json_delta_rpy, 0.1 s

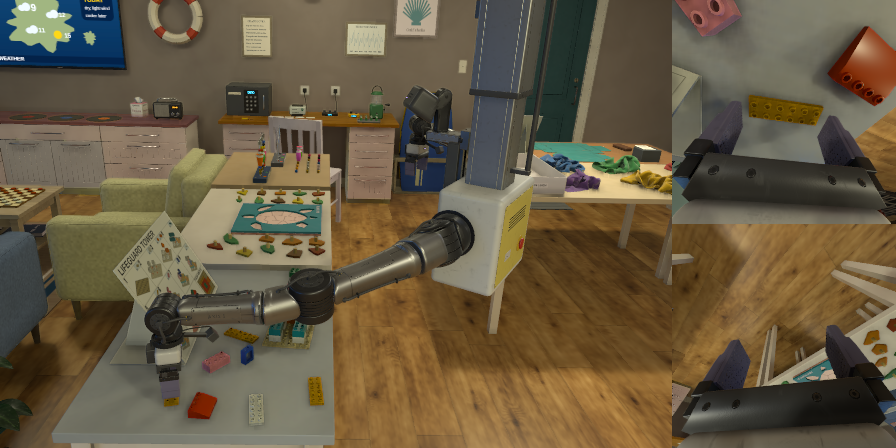R 420 -420 292, 0 0 -100, 0 100 0, 94. L 444 782 39, 0 -1 -100, -74 67 -1, 94. Base. Camera -439 1446 832, 51 -78 -36, -83 -56 2

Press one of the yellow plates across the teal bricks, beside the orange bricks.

{}
